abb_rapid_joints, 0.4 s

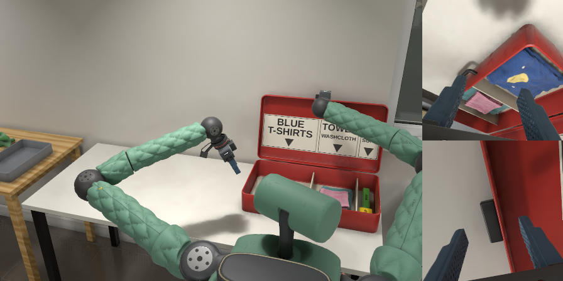R joints 112 21 -97 78 36 -58 -13, 1068 -1 442, 98 1 -20, -20 0 -98, 60. L joints 117 72 -93 122 114 -77 -10, 629 304 280, 20 -41 -89, 88 47 -2, 59. Torso joints 458. Base. Camera -812 -110 1146, 84 30 -44, 33 -95 -3
T_ROB_R: MoveAbsJ [111.9,21.2,-97.2,78.4,36.1,-57.9,-13.0], vmax, fine, tool0;
T_ROB_R: g_MoveTo 59.8;
T_ROB_L: MoveAbsJ [116.6,71.8,-93.1,121.7,114.4,-77.5,-9.5], vmax, fine, tool0;
T_ROB_L: g_MoveTo 59.5;
Set_torso [458.2];
Set_base [0.0,0.0,0.0];

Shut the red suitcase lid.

T_ROB_R: MoveAbsJ [111.1,19.7,-97.0,75.5,36.0,-56.6,-13.7], vmax, fine, tool0;
T_ROB_L: MoveAbsJ [116.7,71.7,-93.1,121.8,114.4,-77.5,-9.4], vmax, fine, tool0;
Set_base [0.0,0.1,0.0];
